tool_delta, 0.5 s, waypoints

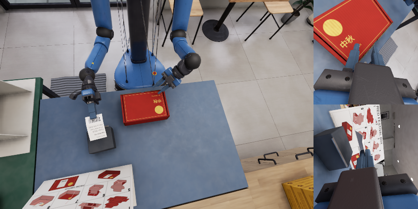R -220 695 163, 27 -1 -96, -3 -100 1, 0. L 86 703 325, -65 68 -35, -67 -28 69, 31. Base. Camera 843, 11 94 32, 99 -11 0

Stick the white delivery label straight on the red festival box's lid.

R557558498482520556499 L526470499542482460499 B500500500
